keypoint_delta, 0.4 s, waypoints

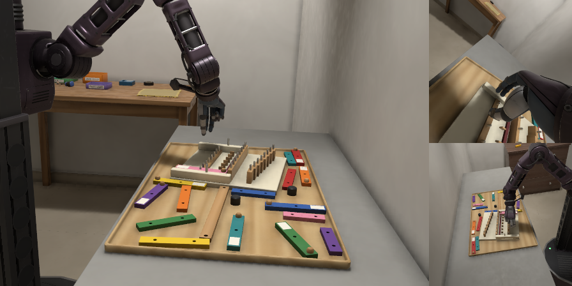R -12 306 1218, -1 100 -1, 24 1 97, 33, tips 13 16 105, 20 62 105, 5 62 105, -8 34 55, -18 33 50. Base. Camera 401, 1 27 96, 100 -4 0

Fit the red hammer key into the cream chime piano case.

R516515549496500498500500506t500500500m500500500r500500499l500500500 B500500500
